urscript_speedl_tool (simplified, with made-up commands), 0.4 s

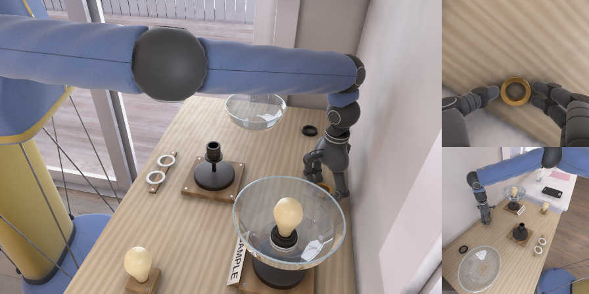R 287 699 670, 0 100 0, -32 0 95, 60, tips 0 -41 167, 15 41 169, -15 41 169. Base. Camera 713, -1 63 78, 100 1 0

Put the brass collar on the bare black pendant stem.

speedl(in_tool([-0.003, -0.002, 0.003, 0.00, 0.00, 0.00]), a=5)
rq_move(171)
set_thumb([0.000, 0.015, -0.021])
set_index([0.000, -0.013, -0.020])
set_middle([0.000, -0.013, -0.020])
set_base([0.000, 0.000, 0.000])
